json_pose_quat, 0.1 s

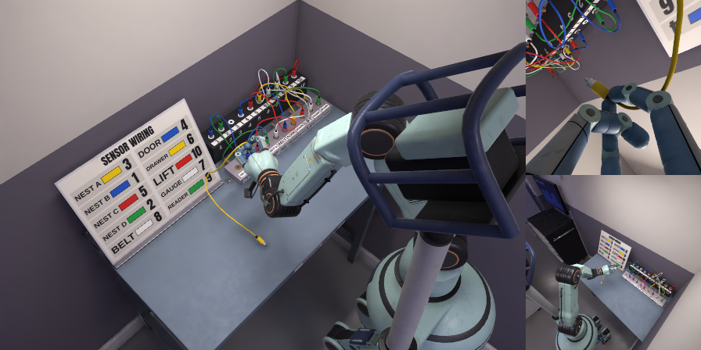R 530 90 245, 90 -41 -18, 34 35 87, 14, tips 0 28 101, 8 -2 142, -9 -1 141. Base. Camera -89 673 1240, 41 -43 -80, -72 -70 0
{"arm": {"position": [0.530, 0.090, 0.245], "rotation": [0.604, 0.529, 0.559, 0.208], "gripper": 0.014, "thumb": [0.000, 0.028, 0.101], "index": [0.008, -0.002, 0.142], "middle": [-0.009, -0.001, 0.141]}, "base": [0.000, 0.000, 0.000]}

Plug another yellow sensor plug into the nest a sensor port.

{"arm": {"position": [0.564, 0.077, 0.199], "rotation": [0.517, 0.611, 0.554, 0.230], "gripper": 0.000, "index": [-0.002, -0.003, 0.136], "middle": [0.001, -0.002, 0.136]}}
